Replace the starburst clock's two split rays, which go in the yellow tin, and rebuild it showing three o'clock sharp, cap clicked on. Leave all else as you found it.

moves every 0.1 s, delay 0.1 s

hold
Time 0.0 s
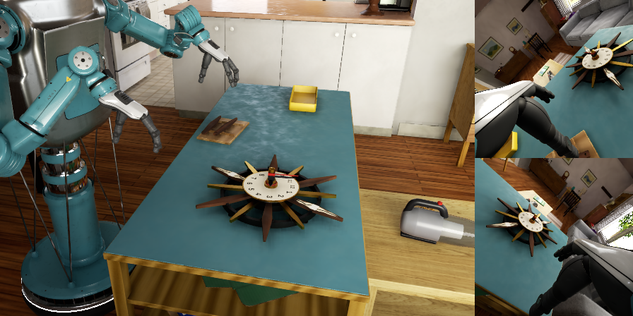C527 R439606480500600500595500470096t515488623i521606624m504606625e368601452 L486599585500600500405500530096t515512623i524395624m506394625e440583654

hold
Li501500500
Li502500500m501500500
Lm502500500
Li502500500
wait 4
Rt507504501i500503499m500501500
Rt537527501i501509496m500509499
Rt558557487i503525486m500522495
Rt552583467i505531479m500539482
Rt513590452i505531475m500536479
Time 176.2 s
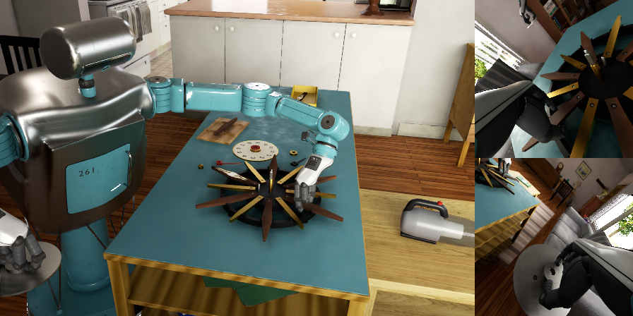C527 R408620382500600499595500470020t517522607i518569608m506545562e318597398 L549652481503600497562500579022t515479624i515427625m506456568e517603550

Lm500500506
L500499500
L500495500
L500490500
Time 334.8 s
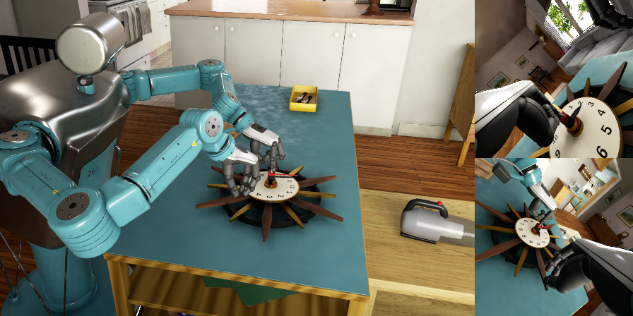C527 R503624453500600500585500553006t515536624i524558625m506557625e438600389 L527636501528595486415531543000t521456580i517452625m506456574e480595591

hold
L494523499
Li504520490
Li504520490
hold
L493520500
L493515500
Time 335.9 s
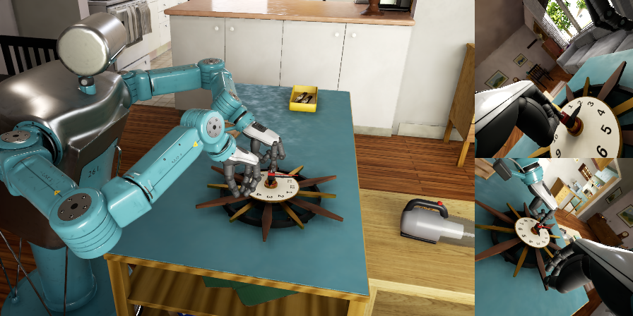C527 R504625453500600500585500553006t515536624i524558625m506557625e438600389 L527635501525596487415528544000t521456580i517451625m506456574e480594591

L494481498i505523489
L499485499i501503499
L502492499i499496502
Li499494503
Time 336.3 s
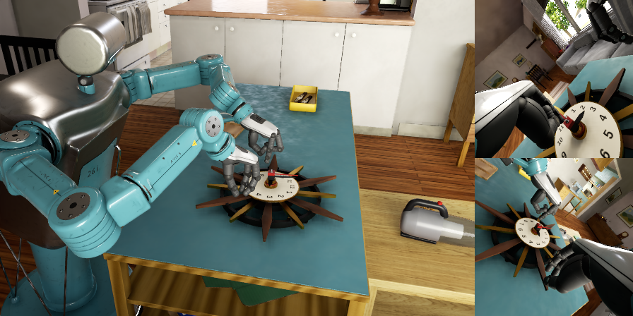C527 R503624453500600500585500553006t515536624i524558625m506557625e438600389 L526629501524596487415528544000t521457581i520462621m506456574e480590591

Li498493503
L500501500
hold
Li499498501
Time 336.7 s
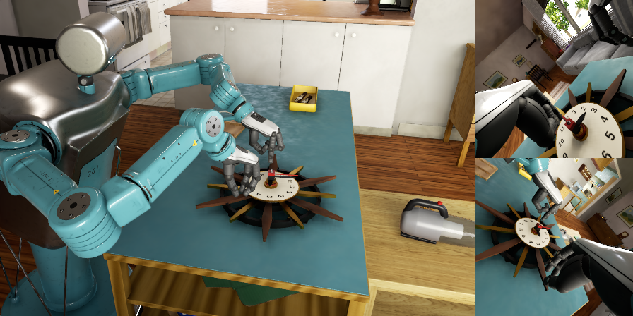C527 R504624453500600500585500553006t515536624i524558625m506557625e438600389 L526628501524596487415528544000t521456580i518454624m506456574e480590590

hold
hold
L500502500
hold
hold
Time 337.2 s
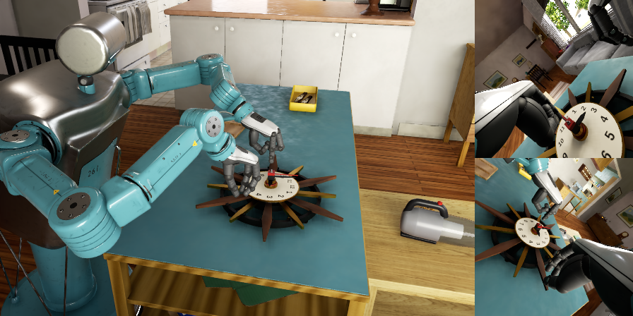C527 R504624453500600500585500553006t515536624i524558625m506557625e438600389 L526628501524596487415528544000t521456580i517452624m506456574e480590590

hold
L501502500
L501505500
L500507500
L500508500
L500507500
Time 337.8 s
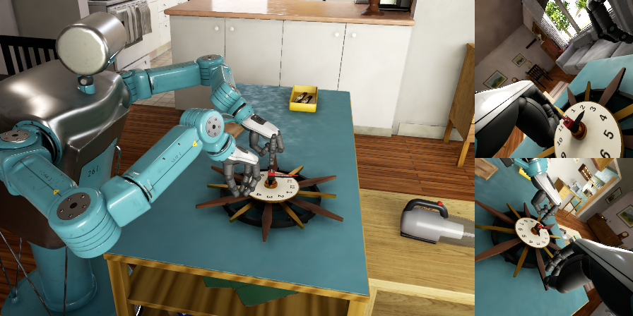C527 R504625453500600500585500553006t515536624i524558625m506557625e438600389 L526630501524596487415527544000t521456580i517452624m506456574e480591590

L500506500
L500505500
L500505500
L500505501
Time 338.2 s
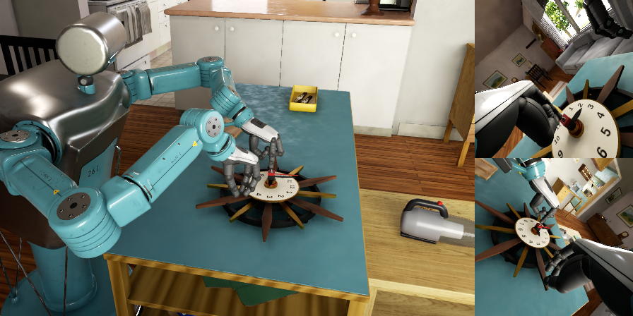C527 R504625453500600500585500553006t515536624i524558625m506557625e438600389 L526632501524596487415528544000t521456580i517452624m506456574e480592590

L500506501
L500507501i500501500
L500508500
hold
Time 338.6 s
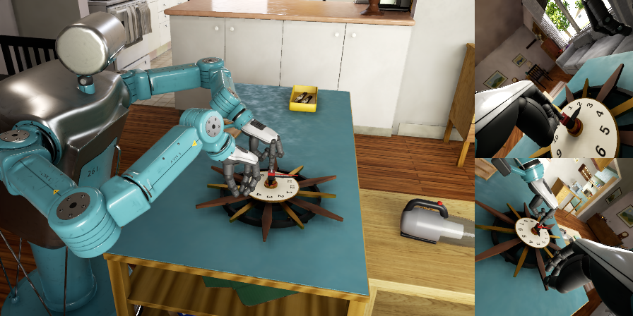C527 R503624453500600500585500553006t515536624i524558625m506557625e438600389 L526634501525596487415528544000t521456580i517452625m506456574e480593591

L499507500
Li500499500
hold
hold
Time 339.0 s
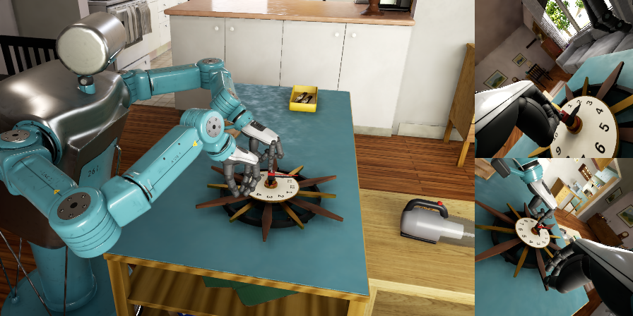C527 R504625454500600500585500553006t515536624i524558625m506557625e438600389 L526635502525596487415528544000t521456580i518455624m506456574e480594591

L499504497
L499506497
L498508498i499494502e501500499
L498510498i499493502
Li499496502
Li499495502
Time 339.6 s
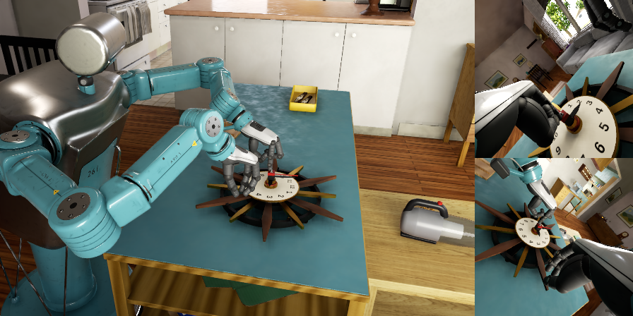C527 R503625454500600500585500553006t515536624i524558625m506557625e438600389 L526635502526596487415529544000t521456580i518455624m506456574e480594591

hold
Li499494502
hold
L500511497
L500513497i499494502
L499515497i499493502
L499517498
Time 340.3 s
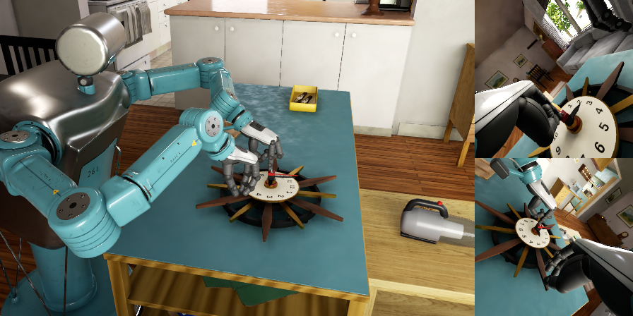C527 R503624454500600500585500553006t515536624i524558625m506557625e438600389 L526635502526596487415529544000t521456580i517454624m506456574e480594592

L500518498i499492502
L500518497
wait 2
L500519498i499492502
L500520498
L499521498
L499522498
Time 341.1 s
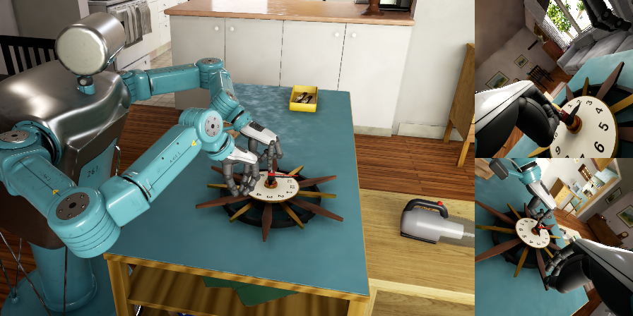C527 R503624454500600500585500553006t515536624i524558625m506557625e438600389 L526635502527595486415530544000t521456580i518454624m506456574e480594592

hold
Li499492502
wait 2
Li499491502
hold
L499522499
hold
Li499491502
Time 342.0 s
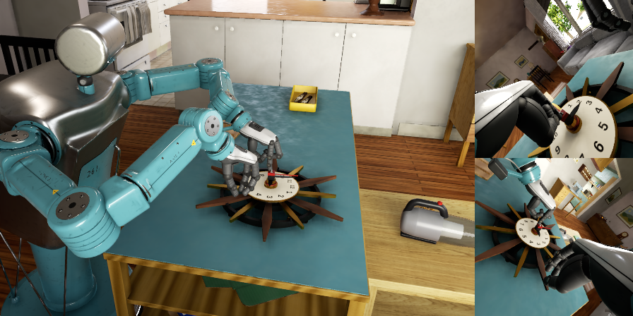C527 R503624454500600500585500553006t515536624i524558625m506557625e438600389 L526635502527595486415531544000t521456580i517453624m506456574e480595592

L500522499i499491502
Li499490502
hold
L500522499
Li499490502
Li498489502
L500522499
L499522498i498489502
L499522497i498488502
L500522496
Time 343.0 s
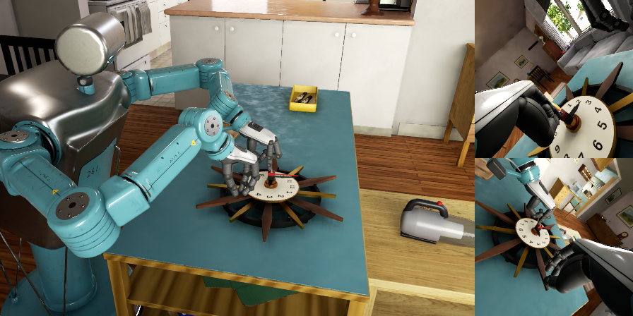C527 R503624454500600500585500553006t515536624i524558625m506557625e438600389 L525635502527595486415531544000t521456580i517451625m506456574e480595592

L501522495i498488502
L501522494
L502522495i498487502
L503522495i498486503
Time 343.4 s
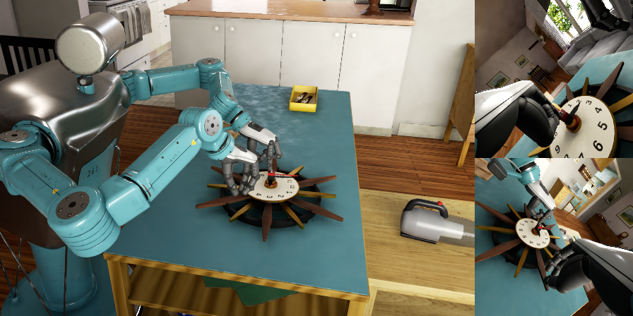C527 R503624454500600500585500553006t515536624i524558625m506557625e438600389 L525635502527595486415531543000t521456580i517452624m506456574e480595592

L503522496i498485503
L503522497i498483503
hold
L502522499
hold
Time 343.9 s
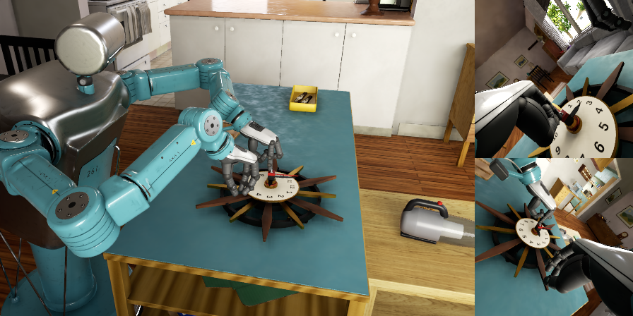C527 R503624454500600500585500553006t515536624i524558625m506557625e438600389 L526635502527595486415530544000t521456580i517454624m506456574e480595592

L501522500
L500522500
L500522499i498483503
hold
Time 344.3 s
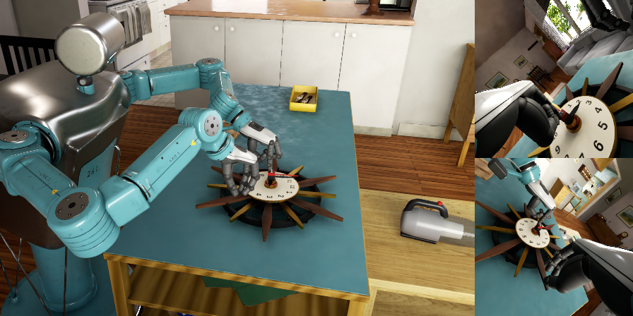C527 R503624454500600500585500553006t515536624i524558625m506557625e438600389 L525635502527595486416530544000t521456580i517452625m506456574e480595592

L502522497i498484503
hold
L502522497i498484503
Li498484503
L502522497i498484503
Li498484503
L502521497i498484503
L502517497i498484503
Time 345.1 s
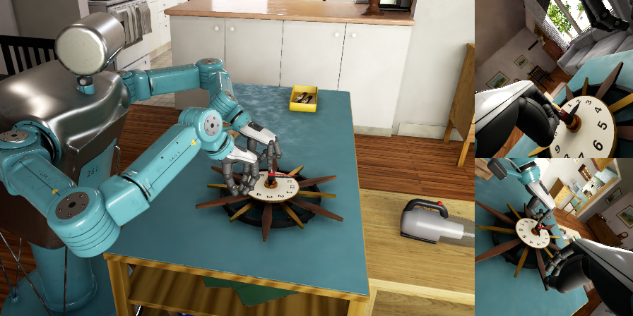C527 R503624454500600500585500553006t515536624i524558625m506557625e438600389 L525635502527595486415530544000t521456580i517451625m506456574e480595592

L502511497i498484503
L502503497i498484503
L502494497e501491496
L502486497
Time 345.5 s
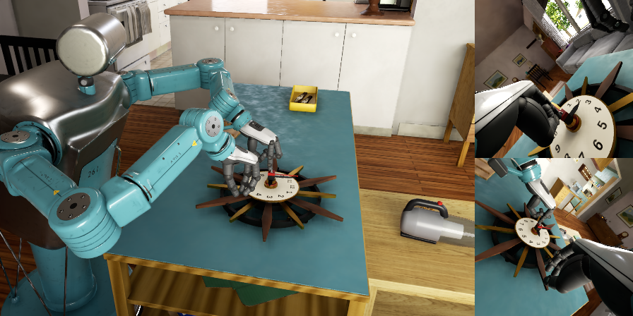C527 R503624454500600500585500553006t515536624i524558625m506557625e438600389 L525635502525596487415528544000t521456580i517450625m506456574e480594592

L501481496
L502487496i500504499
L504492494i501509498
L503497495i501510498
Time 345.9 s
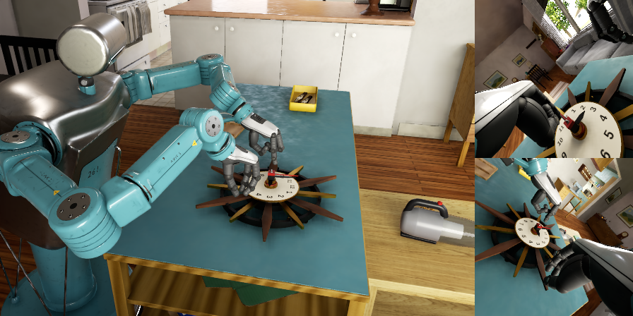C527 R503624453500600500585500553006t515536624i524558625m506557625e438600389 L526629500524596487415527544000t521456580i516444627m506456574e480590591

hold
L500501500i500503499
Li500501500
hold
L500502500
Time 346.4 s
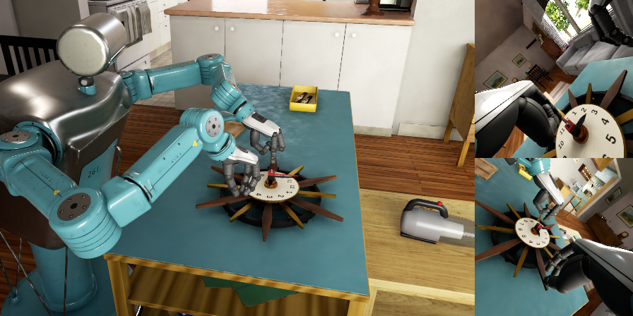C527 R504624453500600500585500553006t515536624i524558625m506557625e438600389 L527628500524596487415528544000t521456580i517452625m506456574e481590589

L500505500
L500507500
L501509500
L501509500
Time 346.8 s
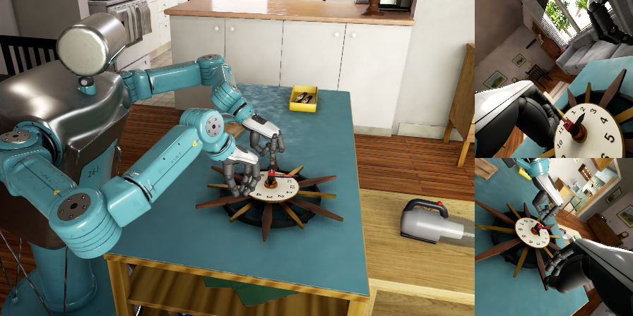C527 R504624453500600500585500553006t515536624i524558625m506557625e438600389 L526629500524596487415528544000t521456580i517453624m506456574e481591589

L500508500
L500506500
L500505501
L500506501
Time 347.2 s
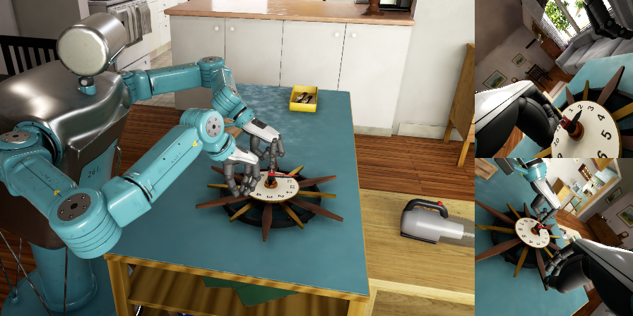C527 R504625453500600500585500553006t515536624i524558625m506557625e438600389 L527632500524596487415528544000t521456580i517453624m506456574e481592589

L500506500
L500506500
L499508501
L499509501
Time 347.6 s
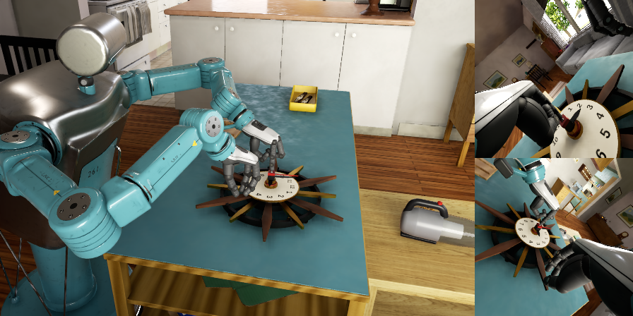C527 R503624453500600500585500553006t515536624i524558625m506557625e438600389 L527634500525596487415528544000t521456580i517453624m506456574e481593590

hold
hold
L500510501
L500512501
L500514501
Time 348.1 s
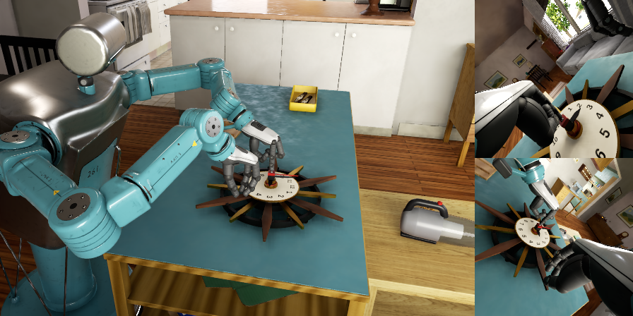C527 R503625453500600500585500553006t515536624i524558625m506557625e438600389 L526634500525596487415529544000t521456580i517452624m506456574e481594590

L500515501i500499500
L500516501
hold
Li500497501
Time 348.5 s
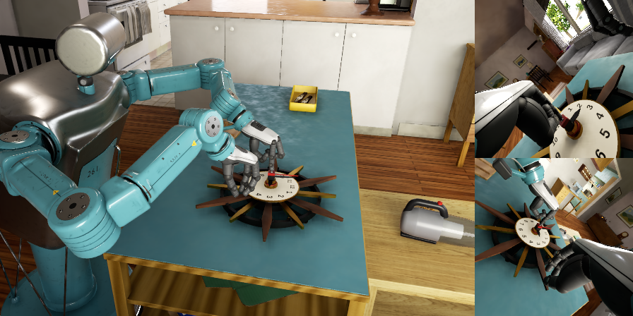C527 R503624453500600500585500553006t515536624i524558625m506557625e438600389 L527634500526596486415530544000t521456580i517454624m506456574e481594590

Li500498501
hold
Li499497501
L499518502
L499519502e500503499
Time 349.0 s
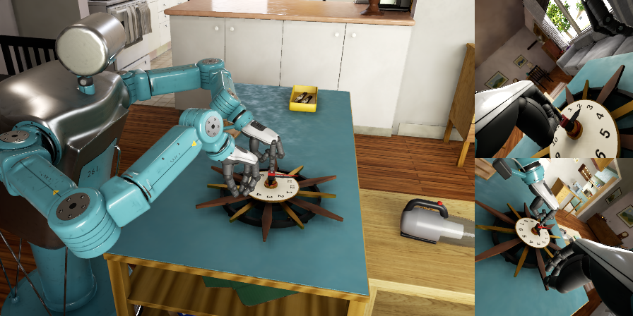C527 R503624453500600500585500553006t515536624i524558625m506557625e438600389 L526634500526595486415530544000t521456580i517452625m506456574e481594590

L500521502
L500522501
hold
hold
hold
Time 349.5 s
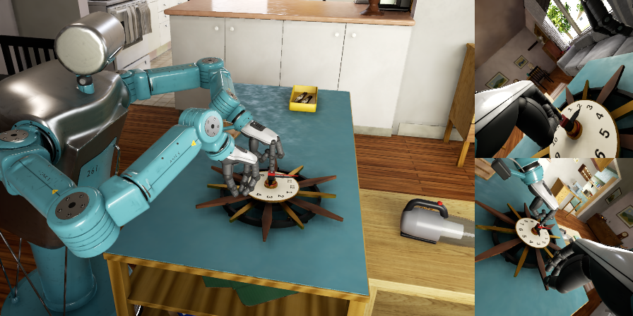C527 R503624454500600500585500553006t515536624i524558625m506557625e438600389 L526634500527595486416531544000t521456580i517451625m506456574e481594590

L500522502i500499500
hold
L500523502
Li499497501
Li499495502
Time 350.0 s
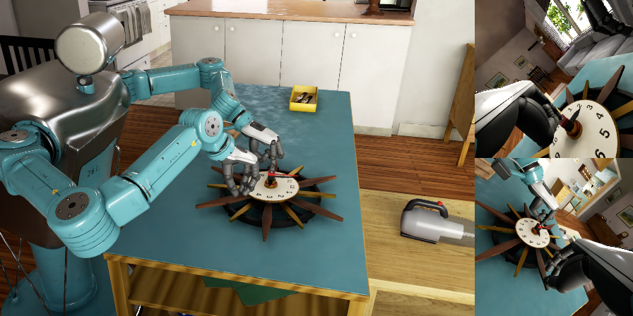C527 R503624453500600500585500553006t515536624i524558625m506557625e438600389 L526634500527595485416531544000t521456580i517452624m506456574e481594590

hold
Li500499500
Li500503499
Li501504499
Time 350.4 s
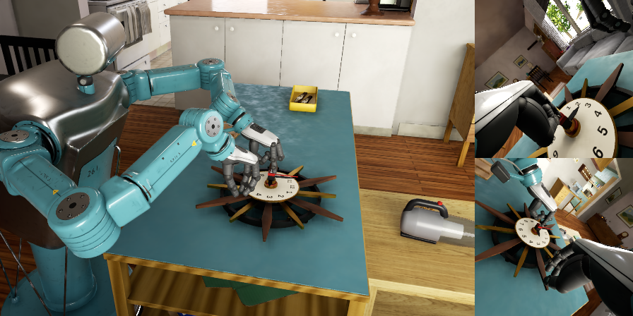C527 R503624453500600500585500553006t515536624i524558625m506557625e438600389 L526636500527595486415530544000t521456580i516445626m506456574e481594590

Li501507498
L499516502i501507498
Li501508498
L498516503
Li501509497
hold
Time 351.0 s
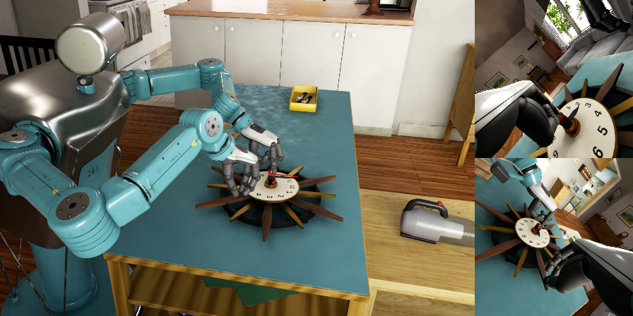C527 R503624453500600500585500553006t515536624i524558625m506557625e438600389 L526636500527595486416530544000t521456580i516445627m506456574e481594590

Li502510497
Li502512496
hold
Li502513496
L498516503i502514495
hold
L497517502i503516494
hold
L496516500i503517494
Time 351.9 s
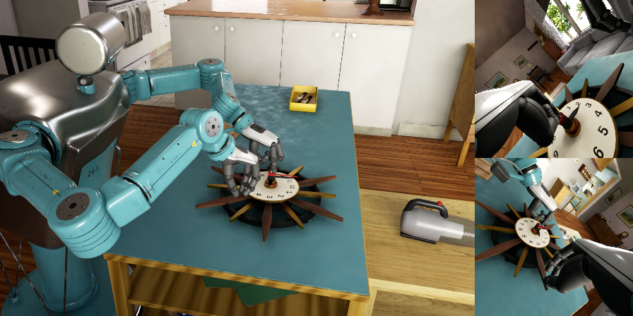C527 R503624453500600500585500553006t515536624i524558625m506557625e438600389 L527636500527595486415531544000t521456580i516446626m506456574e480595591

L497517499
L498517499i503518493
L498517500i504520492
L498517500i503520491
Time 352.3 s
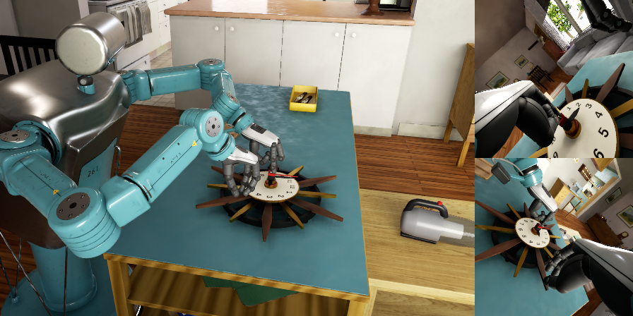C527 R503624453500600500585500553006t515536624i524558625m506557625e438600389 L527636500527595486415531544000t521456580i517449626m506456574e481595590

L498517500i502520491
L498517502
L497517503
L497517504
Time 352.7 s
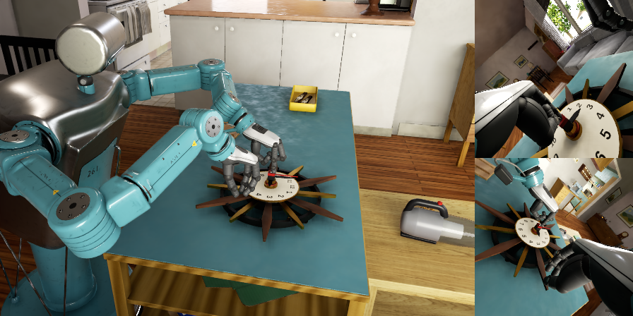C527 R503624453500600500585500553006t515536624i524558625m506557625e438600389 L528636499527595486415530544000t521456580i517452625m506456574e481595590

L496517505
L495517505
L494517505
L494517504
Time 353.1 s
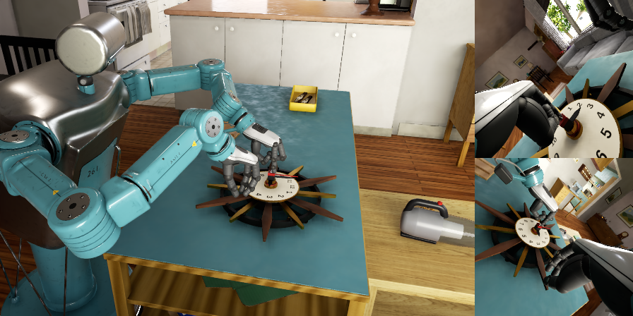C527 R503625453500600500585500553006t515536624i524558625m506557625e438600389 L528636500527595486415530544000t521456580i517452625m506456574e481595590

L494517503
L495517502i504520491
L496517501
hold
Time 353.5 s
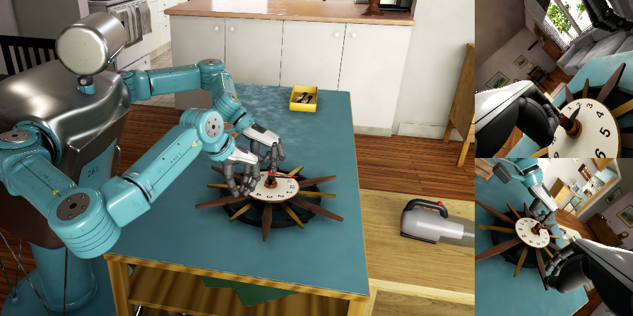C527 R503625453500600500585500553006t515536624i524558625m506557625e438600389 L527636500527595486415531544000t521456580i517450625m506456574e481595590

Li504521490
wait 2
L495510502i504521490
L495503502
L495494502
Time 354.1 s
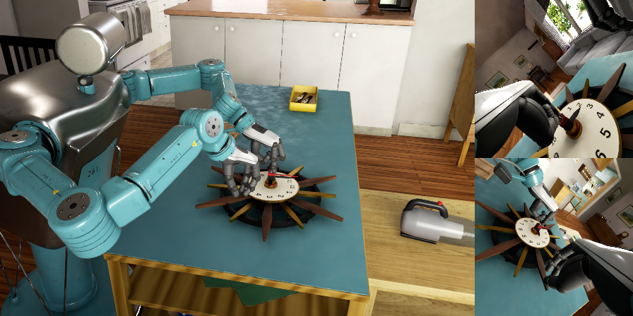C527 R503625453500600500585500553006t515536624i524558625m506557625e438600389 L528635500526595486415530544000t521456580i517451625m506456574e481595590

L495486501
L494481499i504521490e499487500
L497483498i502511494e499488499
L501492499i499498501
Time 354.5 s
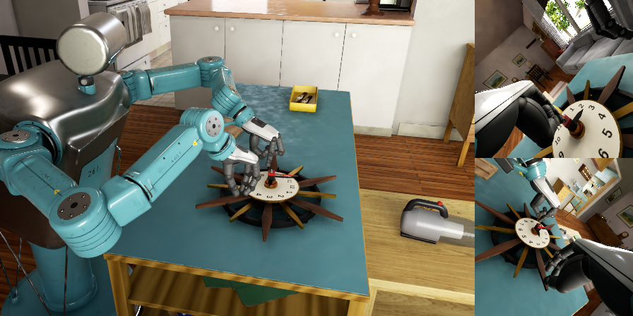C527 R503624454500600500585500553006t515536624i524558625m506557625e438600389 L526630500525596487415528544000t521457581i519463620m506456574e480591590

L501497500i499494502
hold
Li499497501
Li500498501
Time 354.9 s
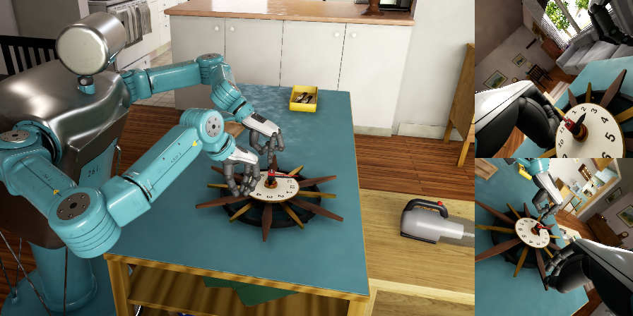C527 R504625453500600500585500553006t515536624i524558625m506557625e438600389 L526628500524596487415528544000t521457581i518457623m506456574e480590590

L500502500
L500504500
L500507500i499498501
L500508500i499498501
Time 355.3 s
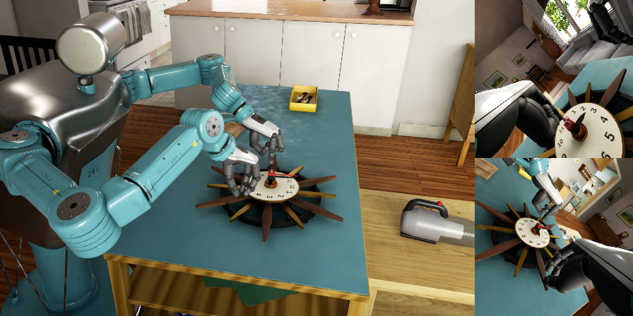C527 R504625453500600500585500553006t515536624i524558625m506557625e438600389 L526629500524596487415528544000t521456580i518455624m506456574e480590590

L500508500
L501507500i500498501
L501505500
L500505500
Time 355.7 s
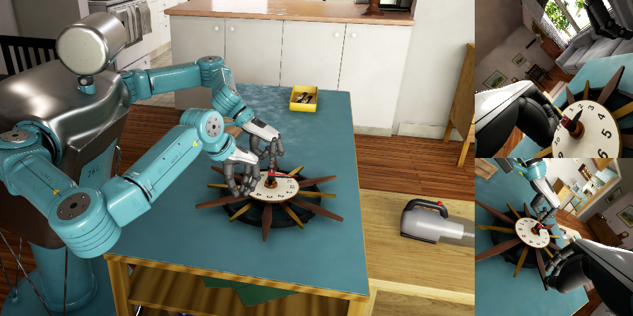C527 R504625453500600500585500553006t515536624i524558625m506557625e438600389 L526632500524596487415528544000t521456580i517452625m506456574e481592590

L499506500
L499506500
L500506501
L500507501
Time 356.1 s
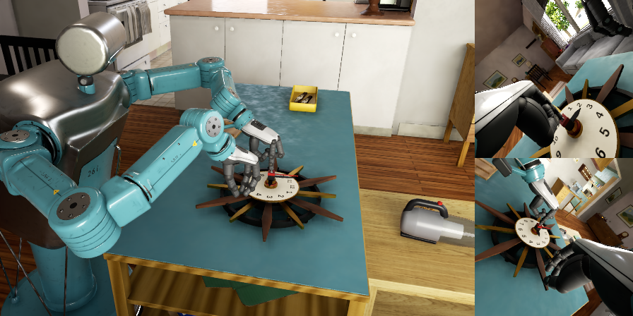C527 R503624453500600500585500553006t515536624i524558625m506557625e438600389 L526633500525596487415528544000t521456580i518453624m506456574e481593590

L500508501i499499500
hold
Li499498501
hold
Li499497501
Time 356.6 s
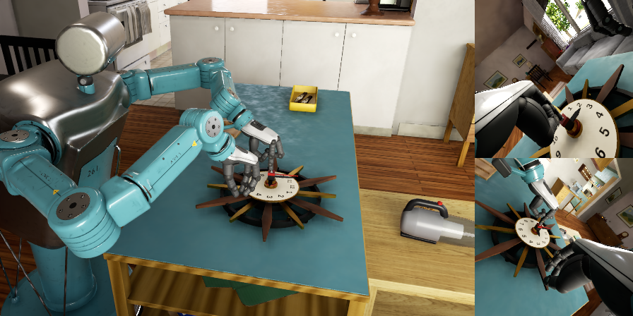C527 R503625453500600500585500553006t515536624i524558625m506557625e438600389 L526634500525596487415529544000t521456580i517454624m506456574e481593590

hold
L500510501
L500512501i499497501
L500514501
L500515501
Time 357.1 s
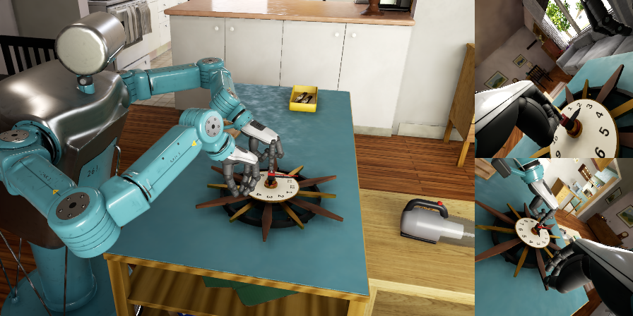C527 R503624453500600500585500553006t515536624i524558625m506557625e438600389 L526634500526596486415529544000t521456580i517453624m506456574e480594590

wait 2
L500517501i499496501
L500519501
L500520502
L500522502i499495502
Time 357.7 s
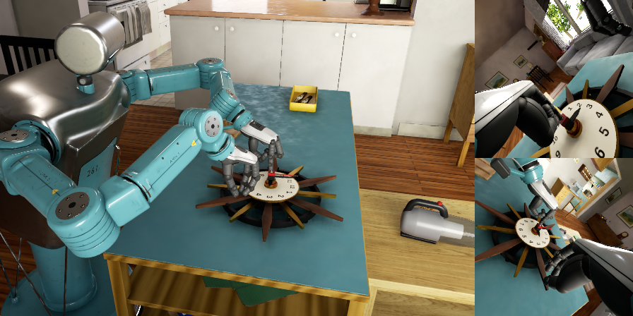C527 R503624454500600500585500553006t515536624i524558625m506557625e438600389 L526634500527595486415530544000t521456580i517453624m506456574e480594591

hold
hold
L501522501
Li499498501
hold
